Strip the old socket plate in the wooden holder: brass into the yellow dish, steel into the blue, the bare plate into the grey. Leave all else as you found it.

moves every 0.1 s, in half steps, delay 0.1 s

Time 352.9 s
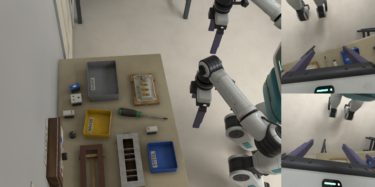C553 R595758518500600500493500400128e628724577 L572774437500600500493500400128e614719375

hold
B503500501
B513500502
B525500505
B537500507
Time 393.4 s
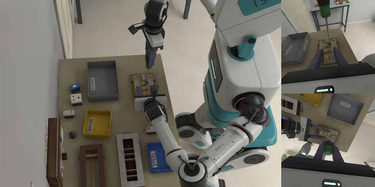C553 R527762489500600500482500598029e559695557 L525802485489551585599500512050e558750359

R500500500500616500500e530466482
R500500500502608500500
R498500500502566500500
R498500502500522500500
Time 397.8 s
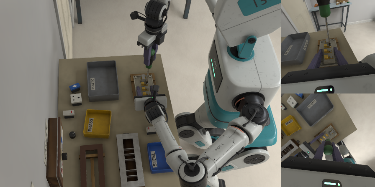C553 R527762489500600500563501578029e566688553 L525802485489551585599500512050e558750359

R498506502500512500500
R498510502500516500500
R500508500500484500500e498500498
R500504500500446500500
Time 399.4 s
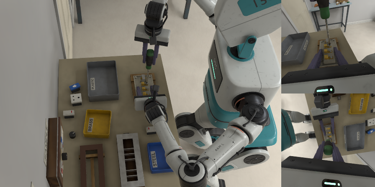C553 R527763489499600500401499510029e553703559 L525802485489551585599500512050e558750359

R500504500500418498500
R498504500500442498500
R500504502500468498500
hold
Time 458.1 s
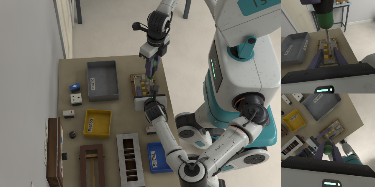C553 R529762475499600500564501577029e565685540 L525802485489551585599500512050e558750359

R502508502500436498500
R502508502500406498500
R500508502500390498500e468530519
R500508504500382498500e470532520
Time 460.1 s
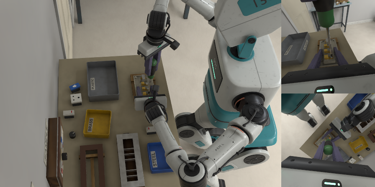C553 R529762475500600500421500439029e547708547 L525802485489551585599500512050e558750359

R500500500500616500500
R500500500500616500500
R500500500498616500500e524468498
R500500500498616500500
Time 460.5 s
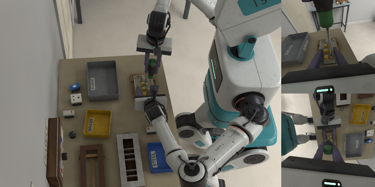C553 R529762475500600500403500523029e550702547 L525802485489551585599500512050e558750359

R500500500500616500500
R500500498500616500500
R498500498500616500500e529464486
R498500500500616500500
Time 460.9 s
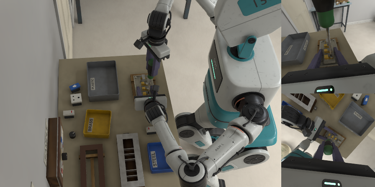C553 R529762475500600500458500591029e556695546 L525802485489551585599500512050e558750359

R498498498500616500500
R500500498500616500500
R498500500500608500500e532470479
R498500500500566500500
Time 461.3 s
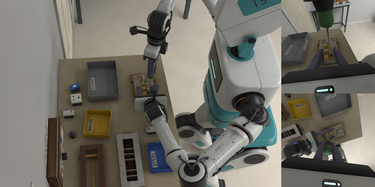C553 R529762475500600500544500590029e562687542 L525802485489551585599500512050e558750359

R498500500500522500500
hold
hold
R498506500500508500500
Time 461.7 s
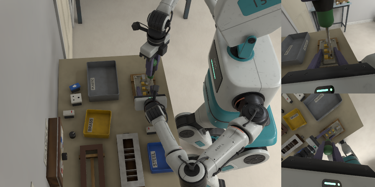C553 R529762475500600500560500580029e565685540 L525802485489551585599500512050e558750359

R498510500500512500500
R500508500500478498500
R500504502500436498500
R500504502500406498500
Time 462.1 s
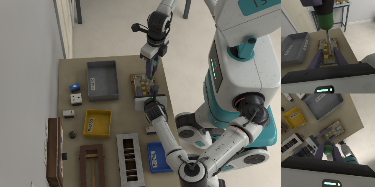C553 R529763475499600500552500585029e565685540 L525802485489551585599500512050e558750359

R500504502500390500500e470530520
R500504504500384498500
R500504504500382498500
R498504504500382498500e473532514
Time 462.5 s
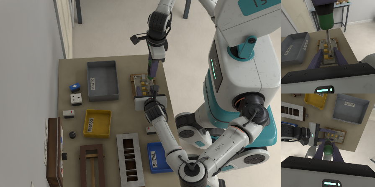C553 R529763475499600500472500596029e558692544 L525802485489551585599500512050e558750359

R498504502500382498500
R498504502500382498500
R498504502500384498500
R498504502500384498500e480532504
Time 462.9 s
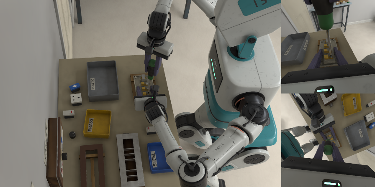C553 R529763475499600500407499537029e552699547 L525802485489551585599500512050e558750359

R498504502500382498500
R498504502502382500500
R498504500502386500500
R496504500500408498500e486520497
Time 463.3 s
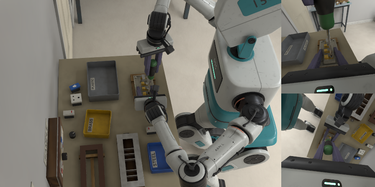C553 R529763475499600500413499451029e548706548 L525802485489551585599500512050e558750359

R496502502500434498500
R498498502500464500500
R500494500502496500500
R500494500502548500500
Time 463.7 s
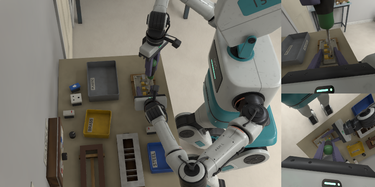C553 R529762475500600499439499421029e546709548 L525802485489551585599500512050e558750359

R500498500500594500500
R500498502498612500500
R500500502498614500500e522468502
R500500500500616500500
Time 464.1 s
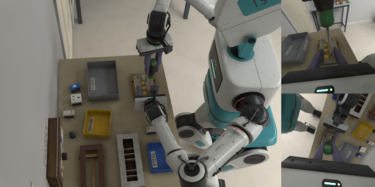C553 R529762476500600500402500478029e548705547 L525802485489551585599500512050e558750359

R500500498500616500500
R500500498500616500500e523468494
R500500500498616500500
R500500500498616500500
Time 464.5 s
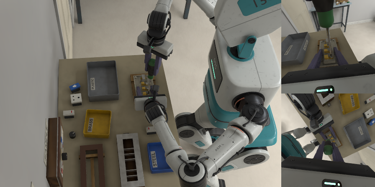C553 R529762475500600500422500563029e553698546 L525802485489551585599500512050e558750359

R500500500500616500500e529466486
R498500498500616500500
R498498498500616500500
R498500500500616500500
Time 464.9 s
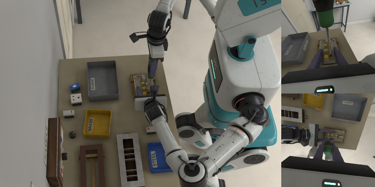C553 R529762475500600500500500600029e559691544 L525802485489551585599500512050e558750359

R498500498500608500500e532468477
R498500498500566500500
R498500500500522500500
hold
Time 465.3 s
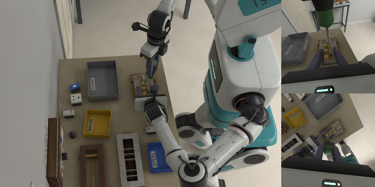C553 R529762475499600500559500581029e565685540 L525802485489551585599500512050e558750359

hold
R500506500500510500500
R500510500500512500500
R500508500500478498500
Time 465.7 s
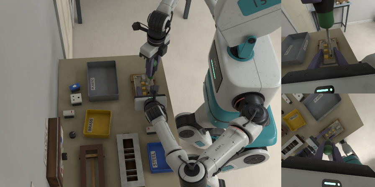C553 R529763475499600500563501577029e565685540 L525802485489551585599500512050e558750359

R500504502500436498500
R500504502500406498500
R500504502500390498500e470530520
R500504504500384498500
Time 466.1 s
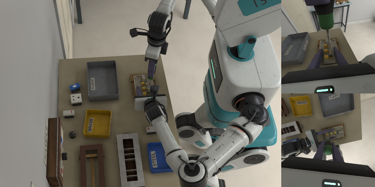C553 R530763475499600500516500599029e562688542 L525802485489551585599500512050e558750359

R500504504500384498500
R498504502500384498500
R498504502500382498500e473532510
R498504502500382498500
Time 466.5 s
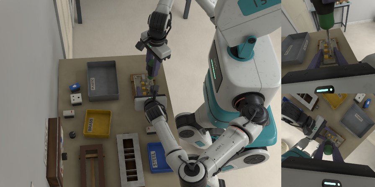C553 R529763475499600500433499575029e555695546 L525802485489551585599500512050e558750359

R498504502500384498500
R498504502500384498500
R498504502500386498500e482530504
R498504502500408498500
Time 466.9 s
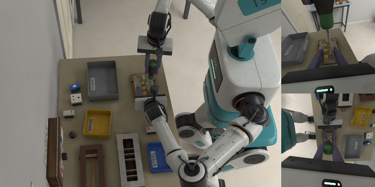C553 R529763475499600500400499496029e550702547 L525802485489551585599500512050e558750359

R498504500500434498500
R498504500500464498500
R498504500500488498500
hold
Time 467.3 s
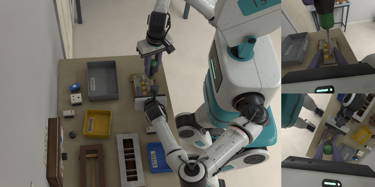C553 R529763475499600500410499456029e548706548 L525802485489551585599500512050e558750359

hold
R500490500
R500476500
R500468500
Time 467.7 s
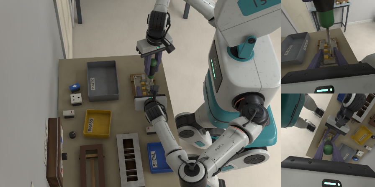C553 R529761475500600500410500456029e548706547 L525802485489551585599500512050e558750359

R498470500500498500500 L502516494
R496468502498496502500 L502496494
R492468501494490503500 L503472490
R488484503485478509500 L503444468
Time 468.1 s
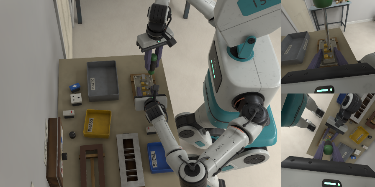C553 R528754475499600498412498453029e549704547 L525801484490553584599500512050e558750358

R482504502477466514500 L507436438
R478516502473460516500e502534566 L509440422
R478518502473460516500 L509444416
R480516502475460516500 L507442422498502500500
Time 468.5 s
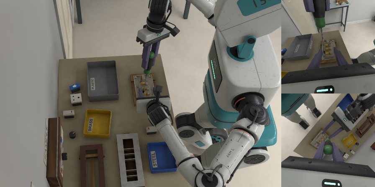C553 R524755476491597479428480434029e550708558 L527788470489553584599500513050e568746349

R480514502475458516500 L499440436496504500500
R480516502473458516500 L489442463492504499500e508470499
R482516502473458516500 L479448490488506497500
R482514504473458516500 L475456508488506497500
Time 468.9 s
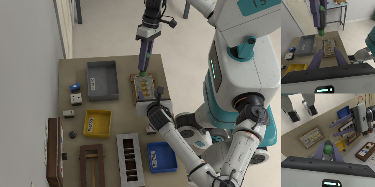C553 R520758476490590457456457421029e551720571 L526775459491557582599500511050e578742343

R484514503473460516500 L477460514488506499500
R486514503473460516500 L477460514488506499500
R486512505475460516500 L475460514488504499500
R488510503479468514500 L475462512488504499500
